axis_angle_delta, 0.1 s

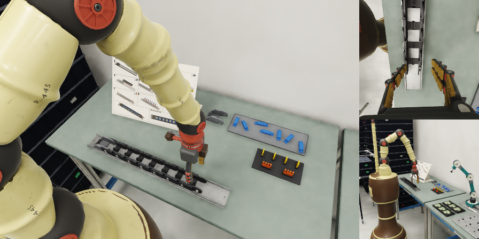R 400 -127 77, 0 0 -100, 100 7 0, 75. Base. Camera 37 -313 824, 56 35 -75, 45 -89 -8

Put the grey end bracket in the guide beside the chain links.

position: 4.3 0.4 1.0; rotation: 0.01 0.04 1.00 13.8; gripper: 7.9
base: 0.0 0.0 0.0
